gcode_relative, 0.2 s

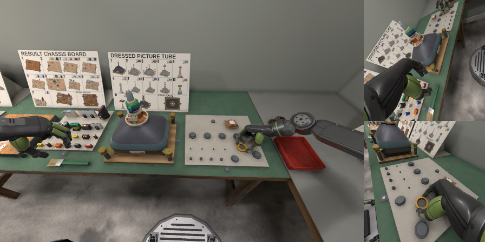R 434 -253 15, -31 38 -87, 76 65 1, 21, tips 16 20 124, 16 69 125, 6 44 72, -10 40 64, -21 39 57. L 304 389 169, 1 1 -100, -70 71 0, 41, tips 15 -19 124, 24 -75 125, 7 -75 125, -10 -40 66, -22 -40 59. Base. Head 2 47. Camera 100 3 524, 68 2 -73, 3 -100 0

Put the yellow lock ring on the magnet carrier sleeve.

T1 G91 G1 X-0.1 Y0.5 Z16.8 A0.0 B0.0 C0.0 S6.1
T1 M100 (thumb) -0.8 -7.9 1.9
T1 M100 (index) -1.4 8.0 1.7
T1 M100 (middle) 0.0 0.1 -2.4
T1 M100 (ring) 0.0 -0.1 -2.4
T1 M100 (little) 0.0 1.1 -1.2
